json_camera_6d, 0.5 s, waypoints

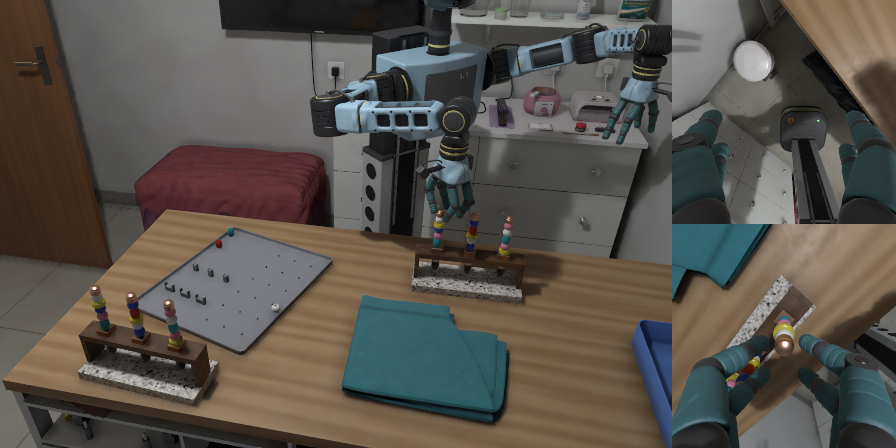R 248 -30 1235, 0 85 52, -49 -45 75, 27, tips 18 -21 131, 19 22 131, -19 22 131, -19 -22 131. L 729 -231 1372, 0 85 52, -84 29 -47, 112, tips 19 66 131, 19 -66 131, -19 -66 131, -19 66 131. Base. Camera 1657, 0 -85 -52
{"right": {"position": [0.248, -0.030, 1.235], "rotation": [-0.872, 0.255, -0.418, -0.490, -0.452, 0.746], "gripper": 0.027, "thumb": [0.018, -0.021, 0.131], "index": [0.019, 0.022, 0.131], "middle": [-0.019, 0.022, 0.131], "ring": [-0.019, -0.022, 0.131]}, "left": {"position": [0.729, -0.231, 1.372], "rotation": [0.549, 0.433, -0.715, -0.836, 0.289, -0.467], "gripper": 0.112, "thumb": [0.019, 0.066, 0.131], "index": [0.019, -0.066, 0.131], "middle": [-0.019, -0.066, 0.131], "ring": [-0.019, 0.066, 0.131]}, "base": [0.000, 0.000, 0.000]}

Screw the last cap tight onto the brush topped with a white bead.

{"right": {"position": [0.252, -0.084, 1.241], "rotation": [-0.872, 0.255, -0.418, -0.490, -0.452, 0.746], "gripper": 0.027, "thumb": [0.018, -0.022, 0.131], "index": [0.019, 0.022, 0.132], "middle": [-0.019, 0.020, 0.131], "ring": [-0.019, -0.020, 0.131]}, "left": {"position": [0.729, -0.231, 1.373], "rotation": [0.549, 0.432, -0.715, -0.836, 0.289, -0.467], "gripper": 0.112, "thumb": [0.019, 0.066, 0.131], "index": [0.019, -0.066, 0.131], "middle": [-0.019, -0.066, 0.131], "ring": [-0.019, 0.066, 0.131]}, "base": [0.000, 0.000, 0.000]}
